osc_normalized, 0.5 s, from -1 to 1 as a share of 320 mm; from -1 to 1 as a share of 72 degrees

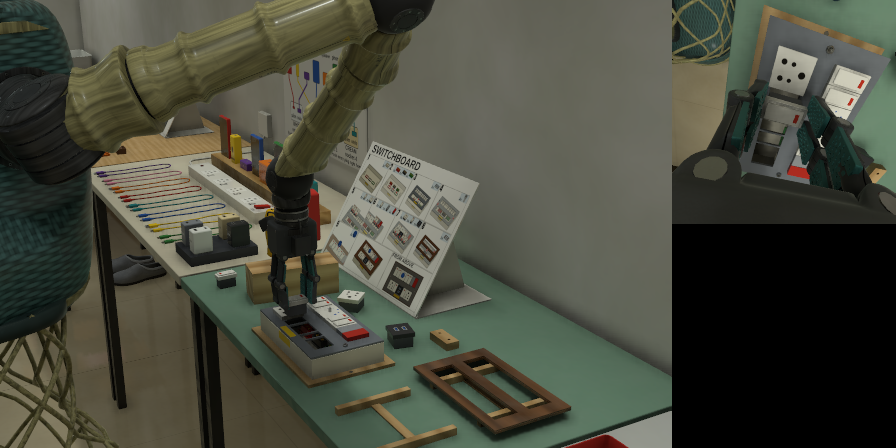R 516 -183 105, 1 0 -100, 98 -22 1, 44. Base. Camera -431 -1473 789, 60 73 -32, 77 -64 -2

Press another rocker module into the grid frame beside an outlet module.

[-0.002, 0.003, -0.018, 0.000, 0.000, 0.000, 0.40, 0.000, 0.000, 0.000]
